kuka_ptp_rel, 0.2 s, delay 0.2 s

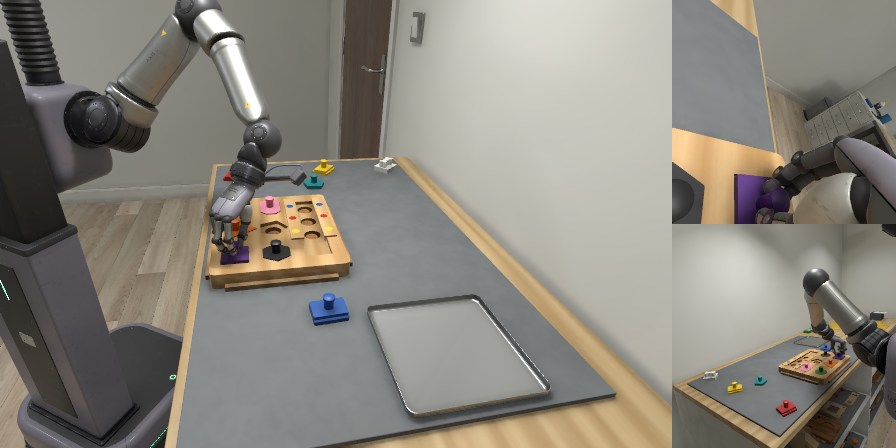R joints 150 25 -89 118 -16 -43 110, -22 -501 859, -6 1 -100, -99 13 6, 10, tips 12 28 104, 20 51 105, 5 52 105, -9 34 51. Torso joints 641. Base. Camera -524 -895 1250, 81 32 -48, 39 -92 3

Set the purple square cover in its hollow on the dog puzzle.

PTP_REL {A1 0.06, A2 0.06, A3 -0.11, A4 -0.12, A5 -0.01, A6 -0.05, A7 -0.10}
GRIP(7.4)
SET_thumb({thumb_x 0.3, thumb_y -2.4, thumb_z 0.9})
SET_index({index_x 0.2, index_y 1.2, index_z 1.0})
SET_middle({middle_x 0.1, middle_y 0.2, middle_z 1.2})
